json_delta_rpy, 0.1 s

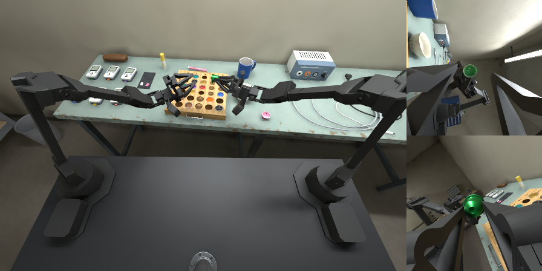R 415 -49 1060, 34 93 10, 88 -28 -39, 27. L 420 53 1054, 37 -90 24, -31 12 94, 53. Camera -137 1 1493, 55 1 -84, 1 -100 0

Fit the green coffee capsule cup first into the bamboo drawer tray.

{"right": {"position": {"x": 0.0, "y": 0.0, "z": -0.1}, "rotation": {"roll": 0.3, "pitch": 0.1, "yaw": 0.0}, "grip": 0.34}, "left": {"position": {"x": 4.1, "y": -6.4, "z": -0.2}, "rotation": {"roll": -1.1, "pitch": 2.6, "yaw": 0.1}, "grip": 0.80}}
